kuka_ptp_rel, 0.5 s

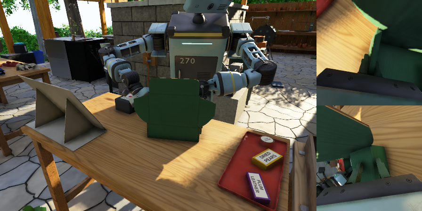R joints 94 59 -87 107 79 -33 54, 550 -195 96, 44 57 -69, 3 -78 -62, 41. L joints 96 17 -96 94 45 -77 86, 543 33 22, 44 1 -90, 2 -100 0, 9. Torso joints 424. Base. Camera 1334 -2 511, -89 -18 -42, -19 98 -1

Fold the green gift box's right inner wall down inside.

R: PTP_REL {A1 8.44, A2 -14.41, A3 -7.74, A4 2.12, A5 -24.80, A6 -32.32, A7 17.07}
R: GRIP(48.0)
L: PTP_REL {A1 0.34, A2 0.02, A3 0.17, A4 0.24, A5 0.13, A6 -0.31, A7 -0.01}
L: GRIP(7.0)
SET_torso({t1 -1.9})
